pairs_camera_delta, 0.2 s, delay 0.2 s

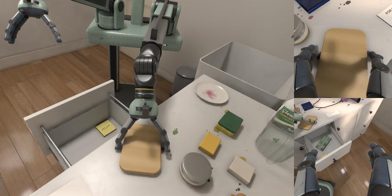R -389 -207 574, 11 99 -10, -96 8 -26, 126, tips 0 -75 146, 12 74 147, -12 74 147. L -14 148 510, -4 100 1, -100 -4 -3, 126, tips 0 75 144, 12 -76 145, -12 -76 145. Camera 1316, 11 -75 -66

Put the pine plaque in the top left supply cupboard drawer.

R: position x=+0 y=+0 z=+0 | L: position x=+0 y=+0 z=+0 grip=-13 thumb thumb_x=+0 thumb_y=-4 thumb_z=+1 index index_x=+0 index_y=+13 index_z=+2 middle middle_x=+0 middle_y=+13 middle_z=+2
